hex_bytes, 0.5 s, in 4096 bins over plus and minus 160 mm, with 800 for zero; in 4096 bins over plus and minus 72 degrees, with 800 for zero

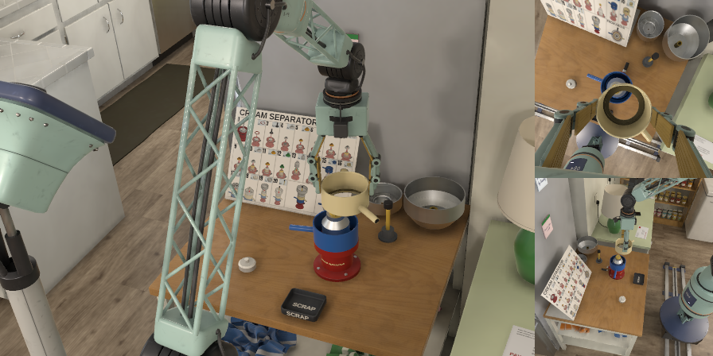R 116 954 1428, 0 100 -1, 98 0 -19, 119. Base. Camera 1992, -4 54 84, 100 8 0

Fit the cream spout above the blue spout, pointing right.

9AE6B28EE8028064EA59E800800800
